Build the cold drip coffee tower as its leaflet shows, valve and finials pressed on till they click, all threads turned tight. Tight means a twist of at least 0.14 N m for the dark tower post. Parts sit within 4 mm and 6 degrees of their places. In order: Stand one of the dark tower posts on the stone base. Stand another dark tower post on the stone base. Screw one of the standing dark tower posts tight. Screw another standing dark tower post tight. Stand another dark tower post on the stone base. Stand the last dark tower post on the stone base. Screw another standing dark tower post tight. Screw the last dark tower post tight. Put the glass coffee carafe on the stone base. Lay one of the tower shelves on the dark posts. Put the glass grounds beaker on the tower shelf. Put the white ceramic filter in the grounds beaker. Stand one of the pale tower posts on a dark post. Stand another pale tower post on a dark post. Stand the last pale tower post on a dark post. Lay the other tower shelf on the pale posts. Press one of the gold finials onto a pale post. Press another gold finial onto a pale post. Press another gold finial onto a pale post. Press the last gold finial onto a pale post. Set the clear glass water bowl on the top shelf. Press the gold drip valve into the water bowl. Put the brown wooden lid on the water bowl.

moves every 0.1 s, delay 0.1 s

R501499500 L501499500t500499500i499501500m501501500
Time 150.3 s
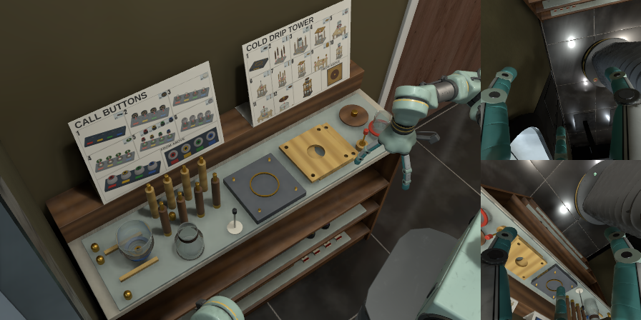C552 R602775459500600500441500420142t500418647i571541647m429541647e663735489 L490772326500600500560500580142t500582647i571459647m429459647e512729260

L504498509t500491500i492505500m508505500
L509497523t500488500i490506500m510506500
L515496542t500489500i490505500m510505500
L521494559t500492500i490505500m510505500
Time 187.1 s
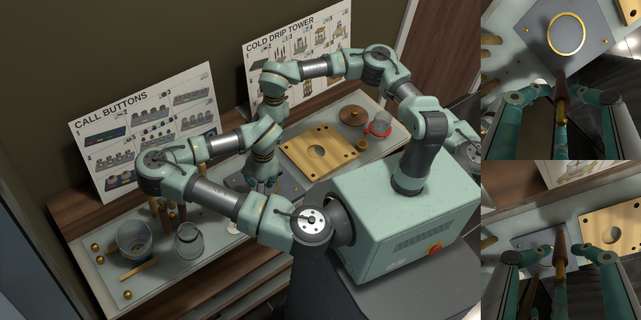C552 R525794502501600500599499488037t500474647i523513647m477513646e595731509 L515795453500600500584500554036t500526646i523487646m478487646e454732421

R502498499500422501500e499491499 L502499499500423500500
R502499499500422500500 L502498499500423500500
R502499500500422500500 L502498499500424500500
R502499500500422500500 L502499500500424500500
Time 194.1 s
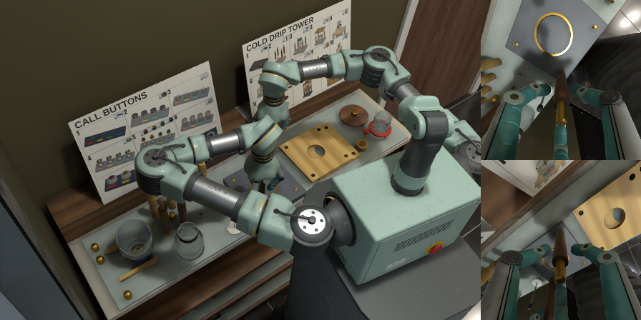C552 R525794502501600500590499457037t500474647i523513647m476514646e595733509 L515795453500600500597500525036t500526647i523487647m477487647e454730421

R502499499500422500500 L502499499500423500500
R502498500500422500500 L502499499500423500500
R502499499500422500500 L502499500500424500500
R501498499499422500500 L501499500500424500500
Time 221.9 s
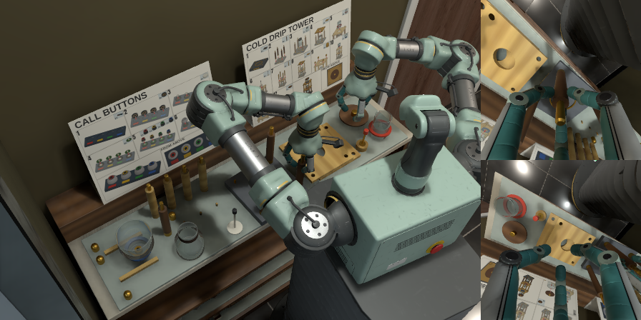C552 R586774508500600500415500447036t500474646i523513646m477513647e652735517 L546794474500600500531500405024t500520645i517489646m482491646e484712453

L499449499500498500500t500504501i506498500m495497500
L494437496500495500500t500503501i504498500
L477441490500480500500
L457455483500464500500m499499501
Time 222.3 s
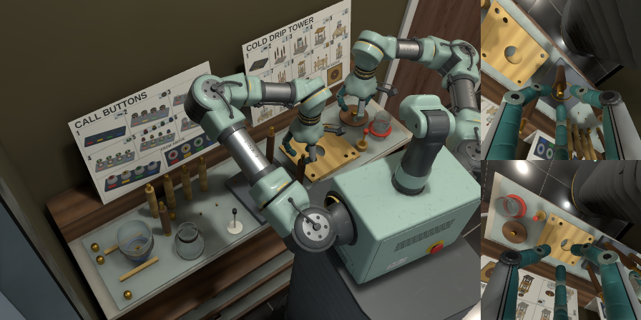C552 R586774508500600500415500447036t500474646i523513646m477513647e652735517 L545779474499600500534501406034t500525646i522487646m478488646e483704449

L439475477500449500500t500501500
L429491473500441499500
L425500471500437500500
L424504471500435500500
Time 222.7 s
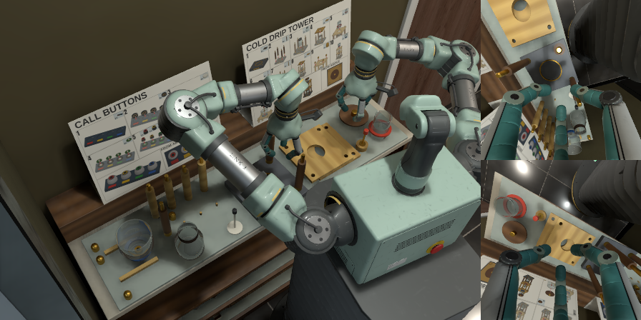C552 R586774508500600500415500447036t500474646i523513646m477513647e652735517 L527771467500600500578500437036t500526646i522487646m477487647e470700433

L424505471500435500500
L425505471500435500500
L425505471500435500500
L425505472500435501500e479522432
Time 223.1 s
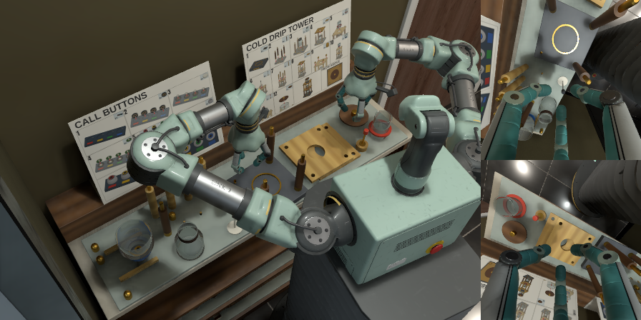C552 R586774508500600500415500447036t500474646i523513646m477513647e652735517 L502773458501600501600499504036t500526646i522487646m477487647e455706410

L424505472500435501500
L424505472499435501500
L424505472500435500500
L425505472500435500500
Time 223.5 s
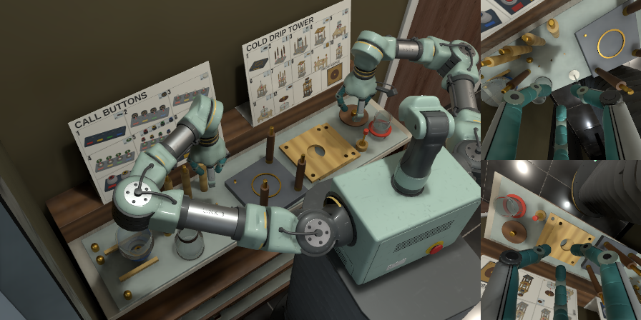C552 R586774508500600500415500447036t500474646i523513646m477513647e652735517 L478775450501600500572499569036t500526646i522487646m477487647e449714387

L426506473500436501500
L430508474499440501500
L444513479499452501500
L460518485499466501500
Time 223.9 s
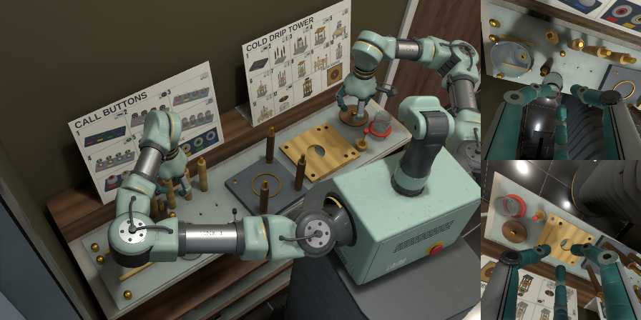C552 R586774508500600500415500447036t500474646i523513646m477513647e652735517 L454778441501600501511499599036t500526646i522487646m477487647e448723372

L478515492499481501500
L490508496500491501500
hold
L500499499500499501500
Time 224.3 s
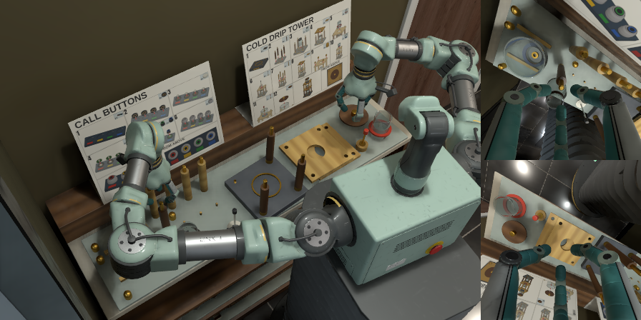C552 R586774508500600500415500447036t500474646i523513646m477513647e652735517 L446782439501600500488500599036t500526646i522487646m477487647e448727368

hold
hold
L502507500
L502516500
L503525500
